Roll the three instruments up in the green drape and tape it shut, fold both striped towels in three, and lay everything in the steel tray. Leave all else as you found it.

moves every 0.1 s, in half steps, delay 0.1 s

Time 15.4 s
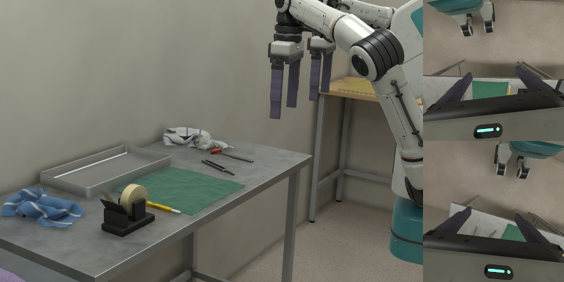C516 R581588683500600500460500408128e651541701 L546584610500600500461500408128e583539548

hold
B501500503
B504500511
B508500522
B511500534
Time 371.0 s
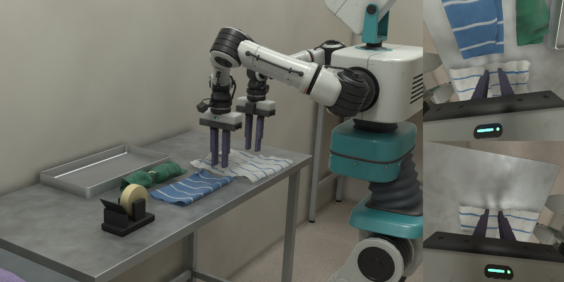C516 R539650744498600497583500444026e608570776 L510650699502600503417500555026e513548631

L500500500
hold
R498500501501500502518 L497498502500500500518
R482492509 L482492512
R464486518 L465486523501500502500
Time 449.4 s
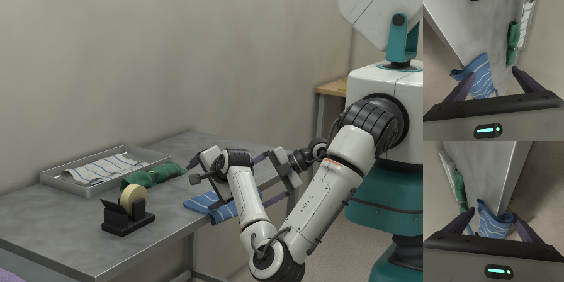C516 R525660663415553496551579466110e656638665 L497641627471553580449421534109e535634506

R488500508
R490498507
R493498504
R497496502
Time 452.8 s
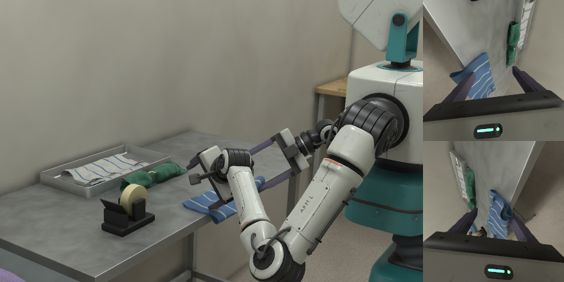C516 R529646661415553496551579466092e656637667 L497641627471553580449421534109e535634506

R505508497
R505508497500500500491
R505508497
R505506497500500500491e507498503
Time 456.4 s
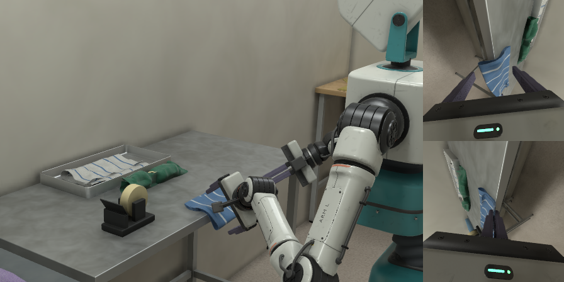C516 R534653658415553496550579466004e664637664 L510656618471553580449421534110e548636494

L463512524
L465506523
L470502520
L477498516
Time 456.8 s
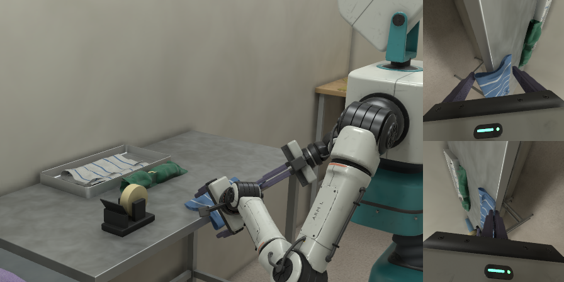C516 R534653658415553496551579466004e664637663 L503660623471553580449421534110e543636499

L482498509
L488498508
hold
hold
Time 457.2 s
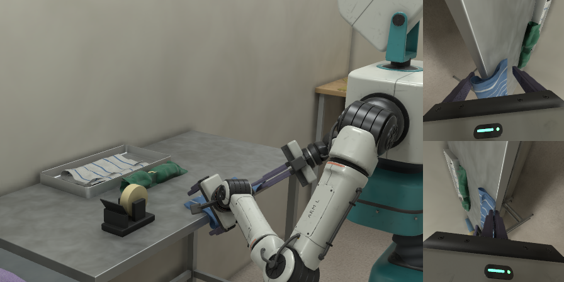C516 R534653658415553496550579466004e664637663 L498659626471553580449421534110e541636502

hold
L500494500
L500490500
L502488496
L507490493
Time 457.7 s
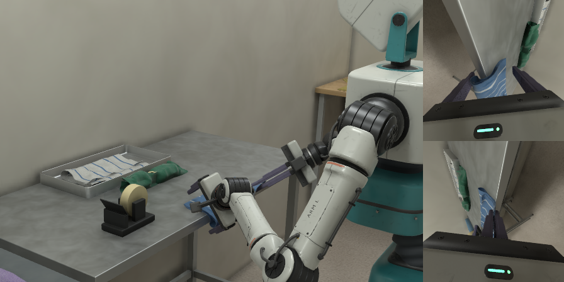C516 R534653658415553496550579466004e664637663 L498658626471553580449421534110e541636503

L512490492
L513488491e498496489
L512486492
L510484493
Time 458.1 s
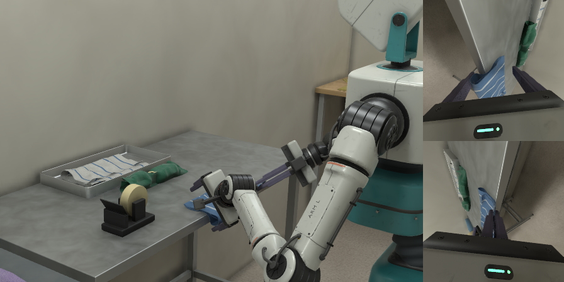C516 R534653658415553496550579466004e664637663 L500656625471553579449421534110e541636501

L509482496
L506482498
L502480499
L502480499
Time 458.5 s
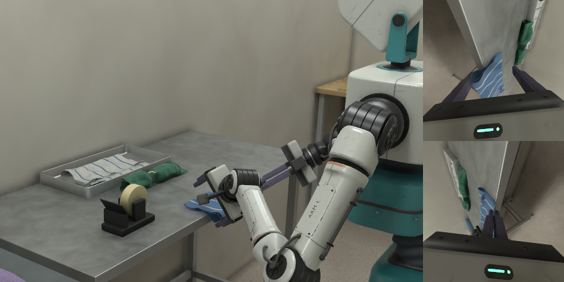C516 R534653658415553496550579466004e664637664 L502652624471553579449421534110e541635500

L502478499
L500480500
L497482502
L495484503
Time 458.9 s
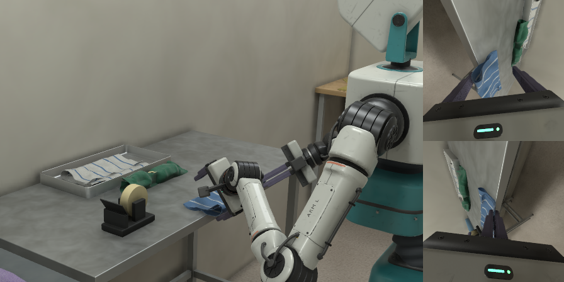C516 R534653658415553496550579466004e664637664 L502647623471553579449421534110e539635501

L497486502
L498492501
L498496501
hold
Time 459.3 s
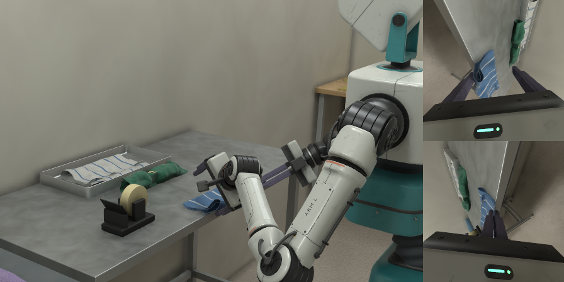C516 R534653658415553496550579466004e664637664 L501644624471553580449421534110e538634502

hold
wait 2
L500502500500500500491
L502504499
L503506498
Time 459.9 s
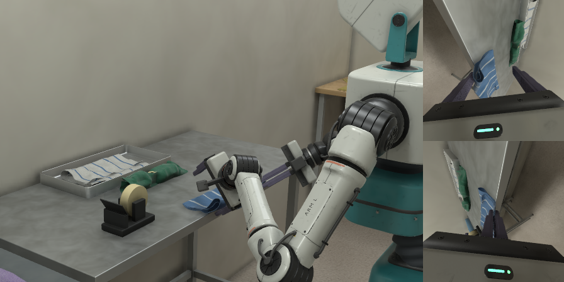C516 R534653658415553496550579466004e664637664 L501644624471553580449421534110e538634502

L505508497
L507508496500500500491
L507508496e502496492
L505506497500500500491
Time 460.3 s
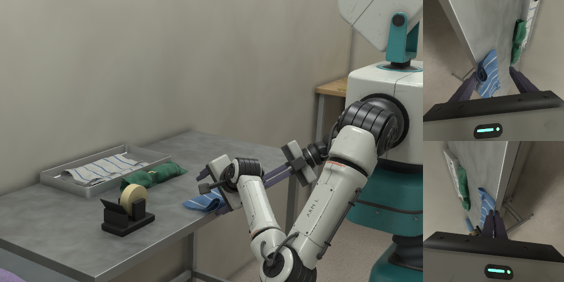C516 R534653658415553496550579466004e664637664 L502646623471553580449421534092e539635501

L505508497
L505508497500500500491
L505508497
L505508497500500500491
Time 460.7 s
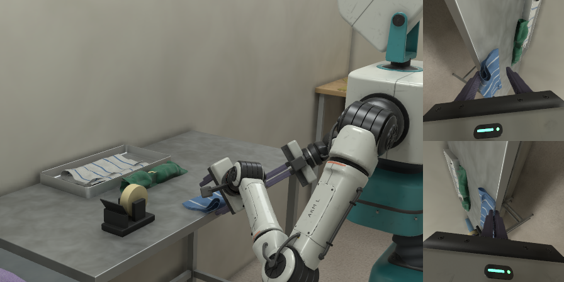C516 R534653658415553496550579466004e664637664 L504647622471553580449421534074e540634499

L505506497
L505506497500500500491
L505508497
L505508497500500500491
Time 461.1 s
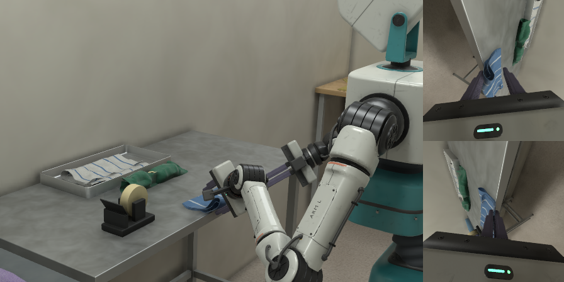C516 R534653658415553496550579466004e664637664 L505649621471553580449421534056e542635498

L505508497
L505508497500500500491
L505508497
L505506497500500500491
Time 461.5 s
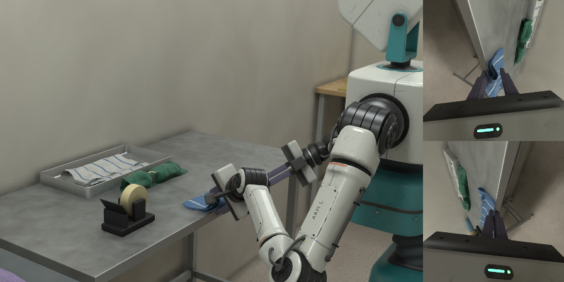C516 R534653658415553496550579466004e664637664 L506651621471553580449421534038e543635497

L505506497
L505508497500500500491
L505508497
L505508497500500500491
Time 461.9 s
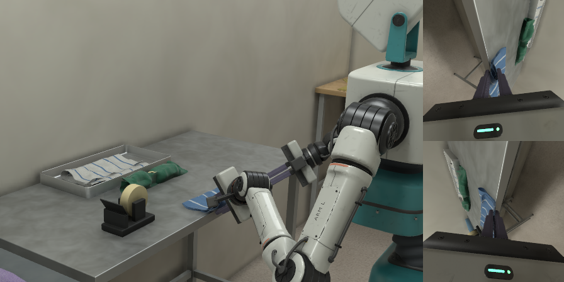C516 R534653658415553496550579466004e664637664 L507652620471553580449421534020e545635496

L505506497
L502504499500500500495
hold
L501502502499500498497
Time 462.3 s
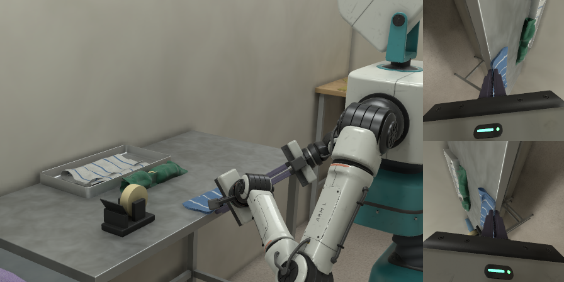C516 R534653658415553496550579466004e664637664 L508653619471553580449421534005e546635495

hold
hold
hold
R498498501 L497498499502502499500
R495492503 L494492499503506498500
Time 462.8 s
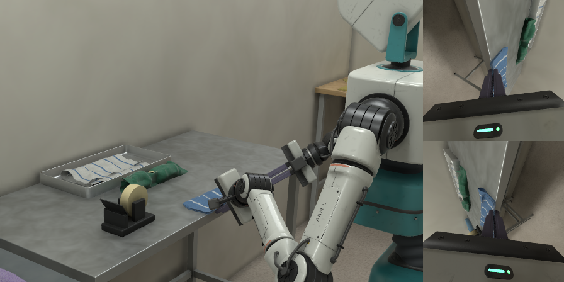C516 R534653658415553496550579466004e664637664 L508653619471553580449421534004e546636495

R492482506 L491484501504508495500
R491476508 L489476505505508497500
R488472508 L487472506503506498500e467478498
R487468509499500498500 L484470506502504496500
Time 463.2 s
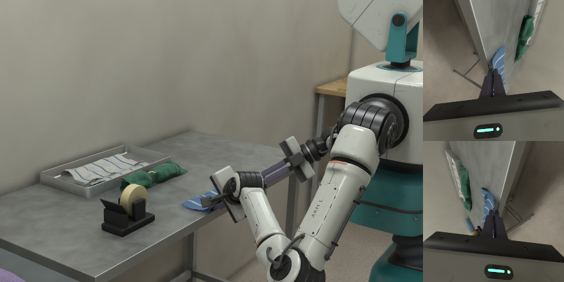C516 R532650659415553496551579466004e661637665 L506650620476551583449421534004e541632493

R482466509 L484468508
R481464511499500498500 L481464511499500498500
R481464511498500497500e462492526 L481462511499500498500
R481462511 L481462511498500497500
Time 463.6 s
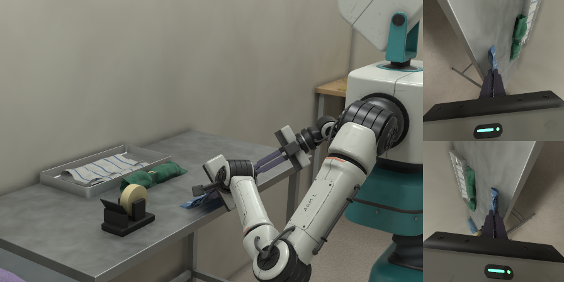C516 R529643661416554496552578465004e654636668 L502643622479551583448422535004e535629496

R481462508498500497500 L479462509498500497500
R480460506498500497500 L480458506498500497500
R481456503498500497500 L481456503498500497500
R480452499497500495500 L480454499497500495500e465474516
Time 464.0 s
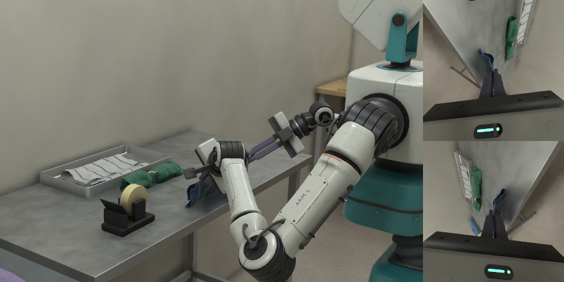C516 R524634663417556495554576464004e645634673 L498634623480553582446424536004e528627501

R479452497497500495500 L479452497497500495500
R475452495497500495500 L475452495497500495500
R472454497498500497500 L471454496498500497500
R469456497498500497500 L468456495498500497500
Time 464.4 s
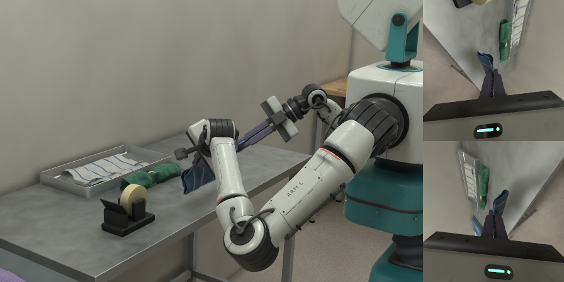C516 R519623662420559494557573462004e632630677 L493623623482556581443427538004e521621504

R463458496 L465456497
R459458496499500498500 L460458498499500498500
R459462496 L459464496
R463468496499500498500 L462470497
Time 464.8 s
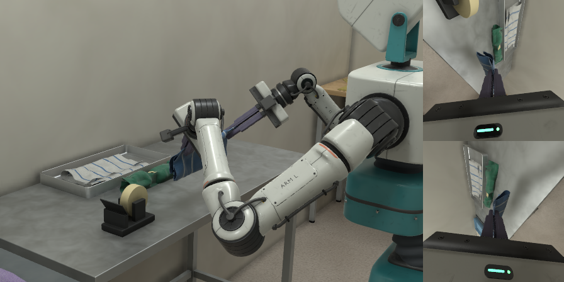C516 R511614662421561493558571461004e618625678 L485613622483557580442429539004e515616508

R472478497 L469478497
R477484498 L477486498499500498500
L490492499
R497498499
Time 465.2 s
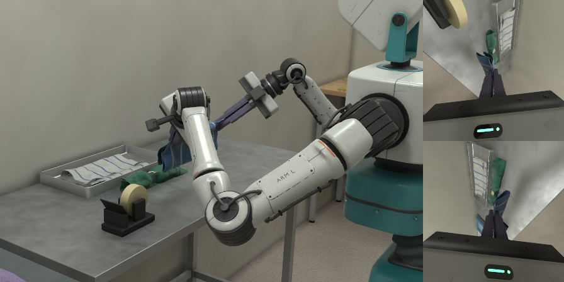C516 R505608661421561492559571461004e609620678 L478608622484558580441429539004e512612510

L500500500
hold
hold
hold
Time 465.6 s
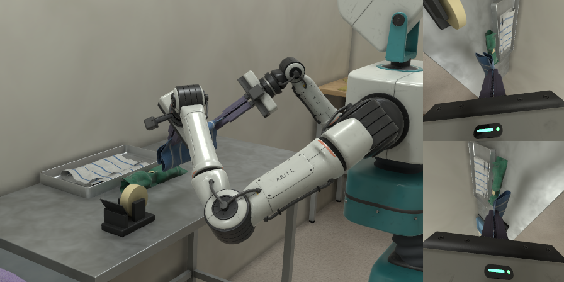C516 R504608661421561493559571461004e609620678 L478608622484558580441429539004e512612510

hold
hold
hold
hold
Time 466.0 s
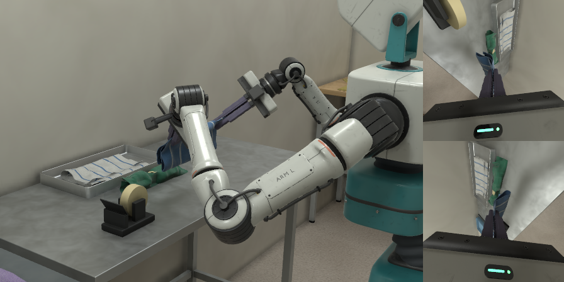C516 R504608661421561493559571461004e609620678 L478608622484558580441429539004e512612510

B505500500
B515500500
B527500500
B539500499
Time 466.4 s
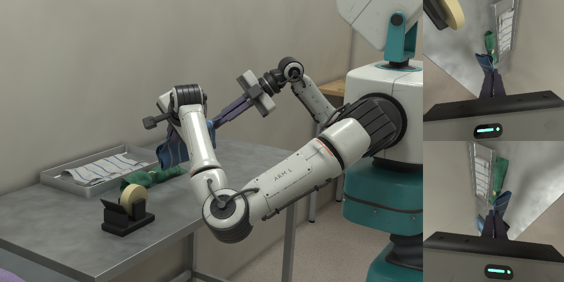C516 R502607662421561493558571461004e607620679 L476607623484558580441429539004e509612512

B549500499
B556500499
B560500499
B562500499
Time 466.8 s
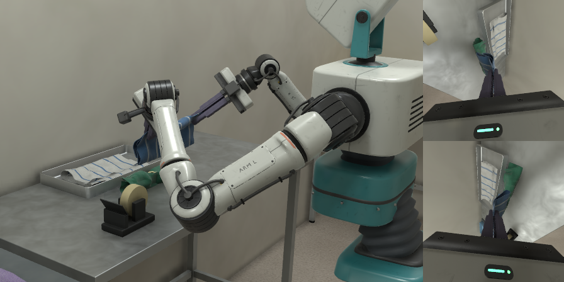C516 R485608674421561493559571461004e590620691 L459608635484558580441429540004e492612524

B560500500
B556500500
B549500499
B541500499
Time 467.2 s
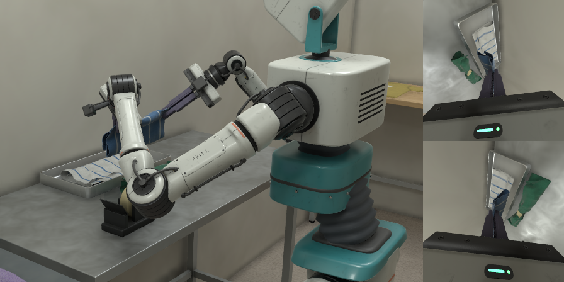C516 R463608689421561493559571461004e568620706 L436608650484558580441430540004e470612539

B530500499
B517500500
hold
hold
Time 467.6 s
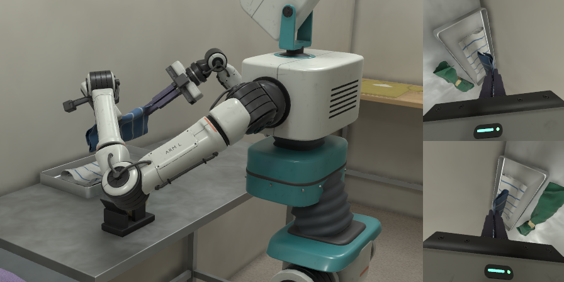C516 R451608698421561493559571460004e556620714 L424608658485558580441430540004e458612547

hold
hold
hold
hold
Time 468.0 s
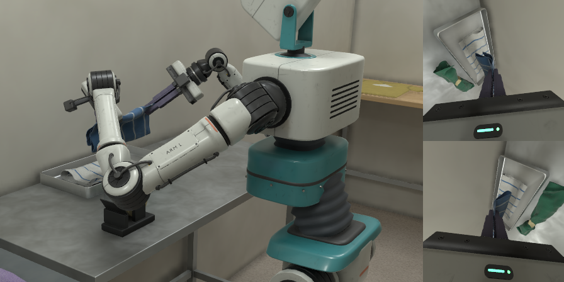C516 R451608697421561493558571460004e556620713 L425608658484558580441429540004e458612547

hold
hold
hold
hold
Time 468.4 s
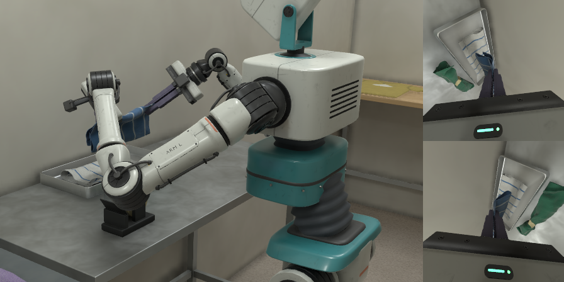C516 R451608697421561493558571460004e556620713 L425608658485558580441429540004e458612547

hold
hold
hold
hold
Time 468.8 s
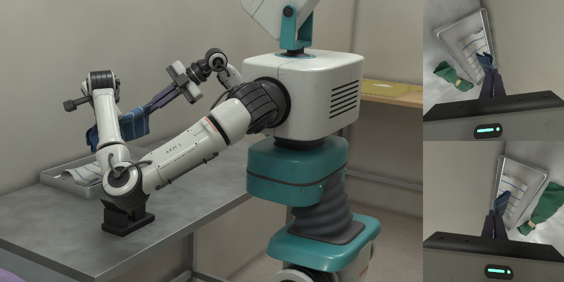C516 R451608697421561493558571460004e556620713 L425608658485558580441429540004e458612547

hold
hold
hold
hold
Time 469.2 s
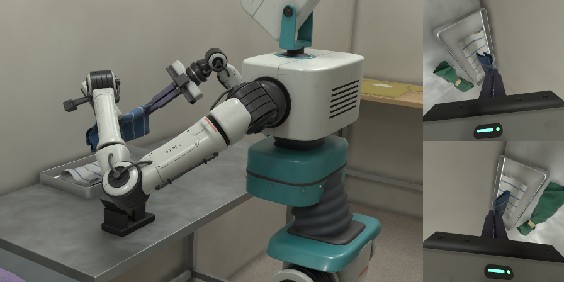C516 R451608697421561493558571460004e556620713 L425608658484558580441429540004e458612547

R489500505 L492502506
R479502512 L479502512
R467506520 L466506518
R458508524 L460508522
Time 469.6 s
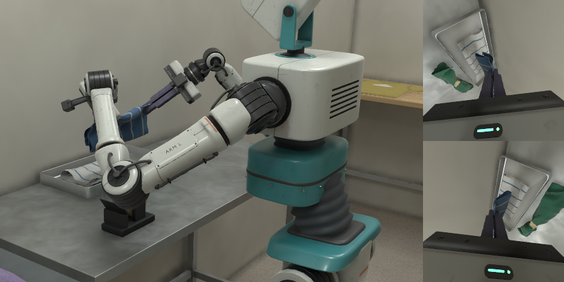C516 R449608698421561493559571461004e555619713 L423608659485558580441429540004e457612548

R456512525 L456512525500498500500
R457514526 L456516525
R462516526 L461518524501498502500
R465520523 L465518523
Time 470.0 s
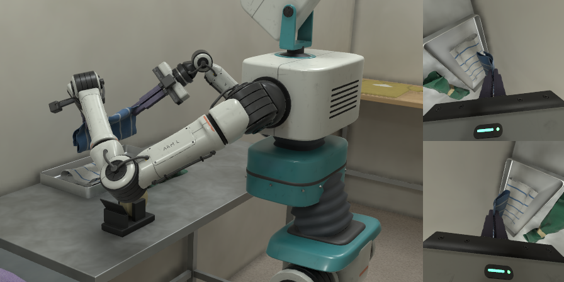C516 R441610703421561493559571461004e551617713 L415610664485558580441430540004e456611555

R467522520501500502500 L469522518
R472526519 L472526519501500502500
R477530516501500502500 L475530517
R480532513 L480530513501498502500
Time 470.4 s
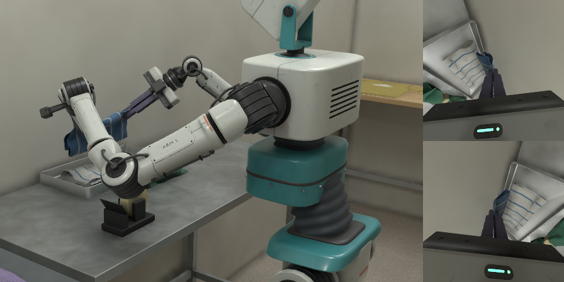C516 R432616709421561493558571461004e548616711 L406616669484558580442429539004e455611560

R487530509501500502500 L486530507
R492526506 L491528504
R495526503 L495526503
R497524502 L497526502
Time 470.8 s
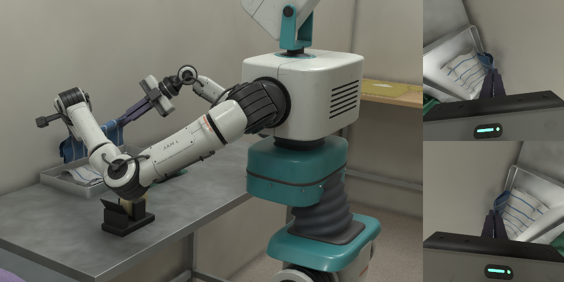C516 R429623711420560493558572462004e549617710 L403622671483557580442428538004e456613562

R500526500 L500524500
R505524497499500498500 L506522498499500498500
R513518494498500497500 L513520491
R519514489498500497500 L518516488498500497500
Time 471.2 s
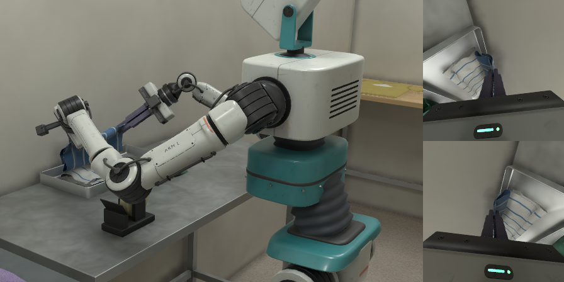C516 R429628711421560493558572461004e550620709 L403628672483557580442429539004e458615562

R522514485498500497500 L520514487497500495500
R520516487497500495500 L522516485497502495500
R518520488494500492500 L520520487496502493500
R518522488494500492500 L518522488494500492500
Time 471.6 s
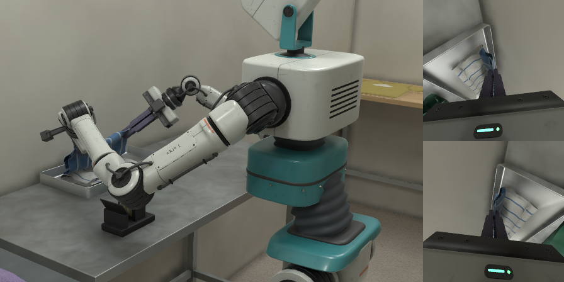C516 R433632708422562492560569460004e553622709 L407632669485559579440431540004e459616558

R517524489494500492500 L517524489493500490500
R517526489493500490500 L517526489493500490500
R517528489493500490500 L515526490493500490500
R515528490493500490500 L515528490493500490500
